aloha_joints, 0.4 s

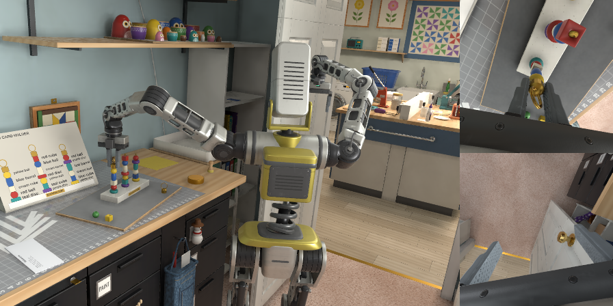R joints 144 20 -127 64 -41 102 -148, 471 -173 394, 0 0 -100, 0 100 0, 110. L joints 23 128 -61 83 131 -68 129, 179 664 160, -1 0 -100, -14 -99 0, 22. Torso joints 424. Base. Camera -1425 215 719, 96 -1 -29, 1 -100 7
[0.409, 2.229, -1.072, 1.449, 2.284, -1.192, 2.256, 0.20, 2.509, 0.353, -2.220, 1.121, -0.713, 1.778, -2.577, 1.00, 0.424, 0.000, 0.000, 0.000]

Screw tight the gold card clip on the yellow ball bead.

[0.575, 2.178, -1.083, 1.448, 2.145, -1.278, 1.407, 0.16, 2.509, 0.352, -2.220, 1.119, -0.712, 1.780, -2.577, 1.00, 0.424, 0.000, 0.000, 0.000]
